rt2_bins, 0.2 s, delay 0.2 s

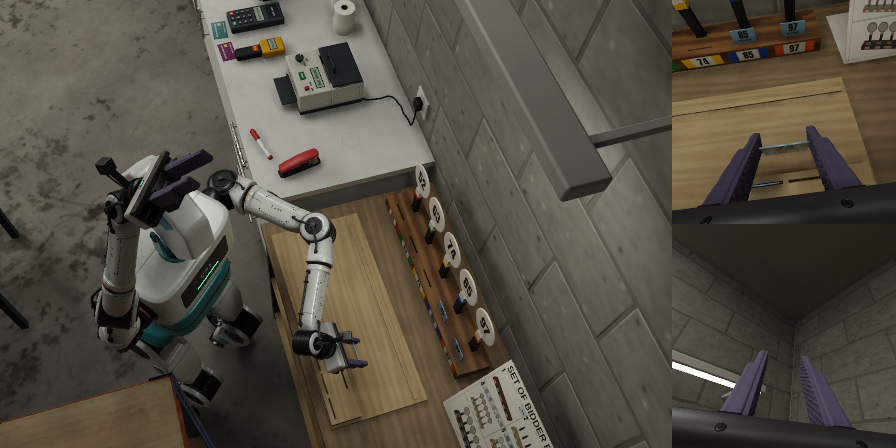R 314 -108 1121, 63 13 77, 21 -98 0, 42. L 584 70 149, 41 43 -81, 73 -69 1, 59. Base. Camera 765 -546 2058, -20 44 -88, 87 48 4

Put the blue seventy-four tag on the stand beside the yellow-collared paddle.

0 128 128 128 128 128 128 171 136 174 128 127 128 127 158 128 128 128
